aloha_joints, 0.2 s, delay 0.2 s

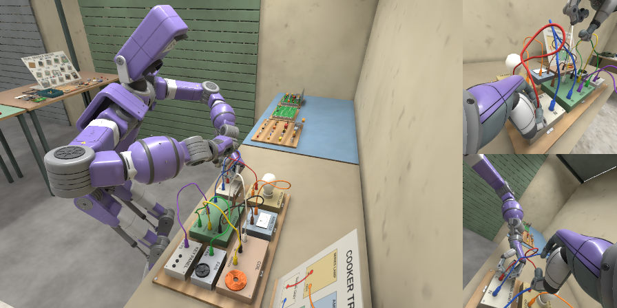R joints 74 96 -52 129 136 -27 -54, 416 -204 211, 27 39 -88, 48 74 47, 13, tips 17 27 107, 17 67 108, 6 43 75, -10 40 66. L joints 107 29 -106 100 101 -16 23, 425 -114 53, -43 -50 -75, -71 70 -6, 0, tips 19 -37 103, 20 -52 105, 7 -45 62, -10 -43 56. Torso joints 402. Base. Camera 395 -999 694, 5 86 -50, 100 -5 1
[1.862, 0.502, -1.858, 1.752, 1.764, -0.287, 0.399, 0.00, 0.019, -0.037, 0.103, 0.020, -0.052, 0.105, 0.007, -0.045, 0.062, -0.010, -0.043, 0.056, 1.299, 1.672, -0.911, 2.257, 2.379, -0.474, -0.942, 0.14, 0.017, 0.027, 0.107, 0.017, 0.067, 0.108, 0.006, 0.043, 0.075, -0.010, 0.040, 0.066, 0.402, 0.000, 0.000, 0.000]

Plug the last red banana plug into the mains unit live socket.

[1.867, 0.507, -1.852, 1.756, 1.765, -0.307, 0.406, 0.00, 0.019, -0.047, 0.101, 0.021, -0.042, 0.103, 0.007, -0.045, 0.062, -0.010, -0.043, 0.056, 1.300, 1.672, -0.907, 2.258, 2.375, -0.476, -0.936, 0.14, 0.017, 0.027, 0.107, 0.017, 0.067, 0.108, 0.006, 0.043, 0.075, -0.010, 0.040, 0.066, 0.401, 0.000, 0.000, 0.000]
